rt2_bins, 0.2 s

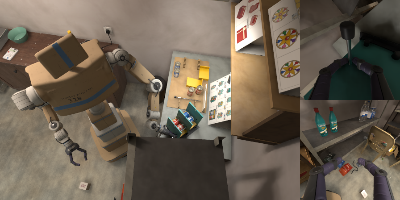R 334 -250 990, 85 11 -52, 17 -98 6, 40, tips 0 -29 146, 0 28 147. L 500 421 959, 50 58 -64, -76 -6 -65, 10, tips 0 14 146, 0 -12 146. Base. Camera 721 95 2306, -38 21 -90, 50 87 -1

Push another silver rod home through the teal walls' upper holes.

0 128 128 128 128 128 128 174 128 128 128 128 128 128 128 128 128 128 128 128 230 128 128 128 128 127 129 128 128 128
